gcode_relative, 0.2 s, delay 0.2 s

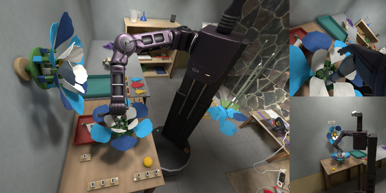R 448 -280 206, 1 0 -100, -67 -74 0, 81, tips 12 -10 103, 20 89 104, 5 89 106, -8 33 55, -18 33 50. Base. Camera 742 70 809, -61 -37 -70, -60 80 10

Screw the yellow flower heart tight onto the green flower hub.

G91 G1 X-1.1 Y39.2 Z8.2 A-0.2 B0.0 C9.9 S67.8
M100 (index) 0.0 -2.2 0.4
M100 (middle) 0.0 -5.5 -0.1
